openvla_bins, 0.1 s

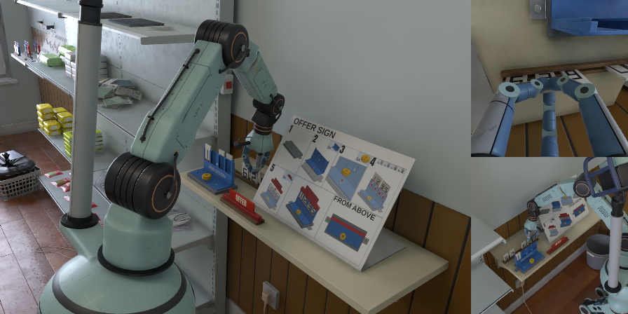R 61 40 1491, -16 83 54, -9 -56 83, 2, tips 0 -8 145, 6 2 145, -10 6 146. Base. Camera 1527, 3 -92 -38

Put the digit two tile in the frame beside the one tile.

128 128 128 128 128 128 51 128 129 127 127 128 127 129 128 127 128 128 128
